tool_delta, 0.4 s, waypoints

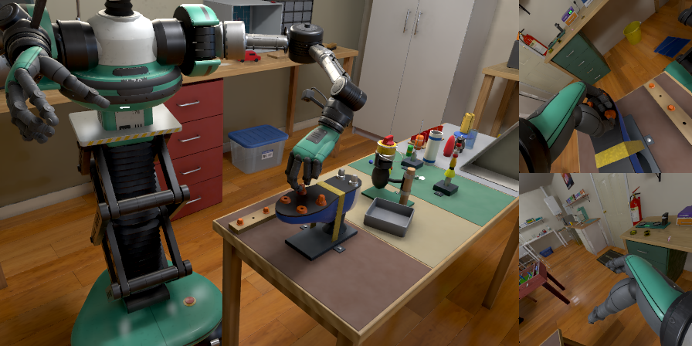R -254 205 558, 81 54 -25, -26 -6 -96, 96, tips 15 -12 123, 21 106 124, 4 106 125, -13 107 122, -28 104 102. L 121 445 810, -1 100 2, 74 -1 67, 21, tips 16 -28 124, 24 -64 125, 6 -64 125, -10 -41 61, -22 -39 56. Base. Camera 614, 2 46 89, 100 -5 0

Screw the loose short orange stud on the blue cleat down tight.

R500501500500500500500 L500499499501499415500t500500500i500499500m500500500r500500503l501500502
